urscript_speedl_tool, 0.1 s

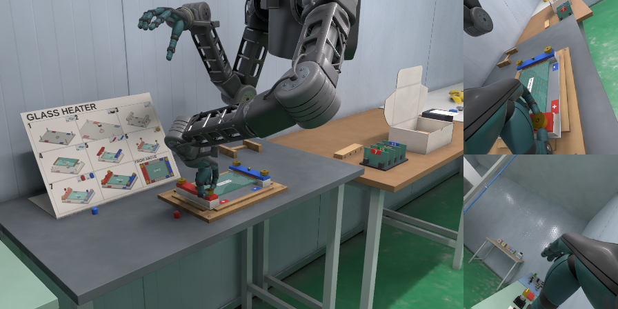R -189 97 1245, -32 70 -64, -30 -71 -63, 96, tips 15 -12 123, 21 106 124, 4 106 125, -13 107 122. L -66 496 1155, 1 100 -1, -34 -1 -94, 14, tips 17 -27 107, 18 -67 108, 7 -44 66, -10 -42 59. Base. Camera 546, 0 31 95, 100 0 0

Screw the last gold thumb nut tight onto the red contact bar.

speedl(in_tool([0.000, 0.000, 0.000, 0.00, 0.00, 0.00]), a=5) # right
rq_move(0) # right
set_thumb([0.000, 0.000, 0.000]) # right
set_index([0.000, 0.000, 0.000]) # right
set_middle([0.000, 0.000, 0.000]) # right
set_ring([0.000, 0.000, 0.000]) # right
speedl(in_tool([-0.001, 0.007, -0.002, -0.02, 0.02, -1.82]), a=5) # left
rq_move(219) # left
set_thumb([0.000, 0.000, 0.000]) # left
set_index([0.000, 0.000, 0.000]) # left
set_middle([0.000, -0.001, 0.021]) # left
set_ring([0.000, 0.004, 0.017]) # left
set_base([0.000, 0.000, 0.00])
